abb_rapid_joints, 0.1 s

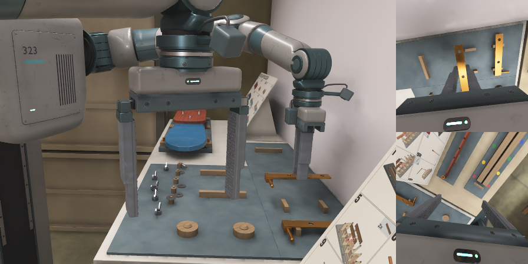R joints 100 44 -90 105 -82 94 -73, 591 -240 176, 0 0 -100, -72 -70 0, 128. L joints 102 27 -113 79 104 -75 69, 708 184 78, 0 0 -100, 36 -93 0, 24. Torso joints 642. Base. Camera 751 -597 360, -36 90 -24, 93 38 2
T_ROB_R: MoveAbsJ [99.8,44.5,-90.5,105.1,-81.7,94.2,-73.3], vmax, fine, tool0;
T_ROB_R: g_MoveTo 127.8;
T_ROB_L: MoveAbsJ [101.6,27.0,-112.8,79.1,103.6,-74.9,69.2], vmax, fine, tool0;
T_ROB_L: g_MoveTo 24.5;
Set_torso [642.3];
Set_base [0.0,0.0,0.0];

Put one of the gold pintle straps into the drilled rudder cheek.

T_ROB_L: MoveAbsJ [105.2,36.9,-114.5,91.2,102.4,-74.9,71.0], vmax, fine, tool0;
T_ROB_L: g_MoveTo 0.0;
